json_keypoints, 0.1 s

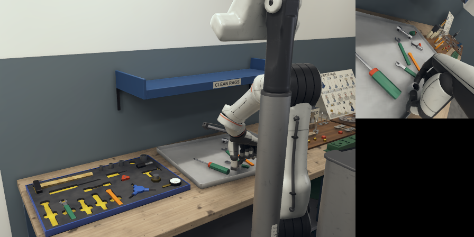R 522 -188 851, 2 -3 -100, 55 -84 4, 10, tips 24 43 154, 25 87 156, 9 62 91, -14 59 81, -31 59 73. Base. Camera -508 545 1436, 87 -39 -29, -41 -91 -1
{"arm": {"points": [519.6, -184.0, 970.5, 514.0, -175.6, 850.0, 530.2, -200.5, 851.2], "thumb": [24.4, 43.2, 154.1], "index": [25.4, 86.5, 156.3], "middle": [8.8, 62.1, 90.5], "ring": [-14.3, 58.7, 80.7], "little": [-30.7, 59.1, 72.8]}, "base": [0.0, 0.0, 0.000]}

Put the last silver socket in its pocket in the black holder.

{"arm": {"points": [520.7, -182.4, 972.9, 517.8, -178.1, 852.6, 528.7, -194.8, 853.3], "thumb": [25.3, 48.7, 152.1], "index": [26.3, 81.0, 154.1], "middle": [8.8, 63.4, 89.1], "ring": [-14.5, 59.7, 80.0], "little": [-30.1, 59.0, 72.4]}}
